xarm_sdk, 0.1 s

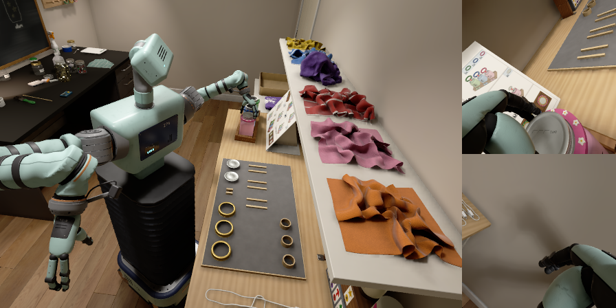R 358 -460 321, 0 0 -100, 50 -87 0, 81, tips 13 -10 103, 18 89 104, 3 90 105. L 127 610 150, 1 -12 -99, -100 0 -1, 77, tips 13 5 104, 18 -85 105, 3 -85 106. Base. Camera 758 -533 852, -42 67 -61, 81 58 7
right.set_servo_cartesian([357.9, -459.7, 321.4, -180.0, 0.0, 30.0])
right.set_gripper_position(850)
right.move_thumb(12.6, -10.3, 103.3)
right.move_index(17.8, 89.0, 104.3)
right.move_middle(3.4, 89.6, 105.3)
left.set_servo_cartesian([126.5, 609.5, 150.0, -179.5, -7.0, -89.9])
left.set_gripper_position(816)
left.move_thumb(12.8, 5.0, 104.2)
left.move_index(18.1, -85.2, 105.1)
left.move_middle(3.4, -84.8, 105.7)
base.move(0.0, 0.0, 0.0)

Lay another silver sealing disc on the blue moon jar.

right.set_servo_cartesian([358.0, -459.7, 321.4, -179.9, 0.0, 30.0])
left.set_servo_cartesian([126.6, 609.3, 150.8, -179.5, -6.7, -90.0])
left.set_gripper_position(810)
left.move_thumb(12.9, 5.4, 104.1)
left.move_index(18.0, -84.7, 105.1)
left.move_middle(3.4, -84.3, 105.2)
base.move(0.1, -0.1, 0.0)
